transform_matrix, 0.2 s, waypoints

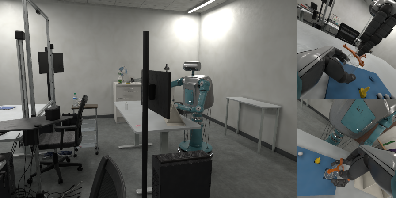R 488 -100 136, -1 1 -100, -87 50 1, 17, tips 15 24 124, 16 70 126, 7 43 73. L 489 -99 57, 13 -93 -34, -99 -14 0, 47, tips 15 -16 124, 24 -78 125, 6 -78 125. Base. Camera 1636 2289 626, -37 -91 -17, -93 37 1
right matrix: -0.499 -0.866 -0.012 0.488 -0.866 0.499 0.007 -0.100 0.000 0.014 -1.000 0.136; gripper: 0.017; thumb: 0.015 0.024 0.124; index: 0.016 0.070 0.126; middle: 0.007 0.043 0.073
left matrix: 0.045 -0.990 0.134 0.489 -0.335 -0.142 -0.932 -0.099 0.941 -0.003 -0.338 0.057; gripper: 0.047; thumb: 0.015 -0.016 0.124; index: 0.024 -0.078 0.125; middle: 0.006 -0.078 0.125
base: 0.000 0.000 0.000

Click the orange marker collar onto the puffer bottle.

right matrix: -0.306 -0.952 -0.004 0.488 -0.952 0.306 0.006 -0.100 -0.004 0.005 -1.000 0.138; gripper: 0.018; thumb: 0.016 0.024 0.124; index: 0.015 0.070 0.126; middle: 0.007 0.043 0.074
left matrix: 0.046 -0.990 0.134 0.488 -0.335 -0.142 -0.932 -0.099 0.941 -0.002 -0.338 0.057; gripper: 0.048; thumb: 0.015 -0.015 0.124
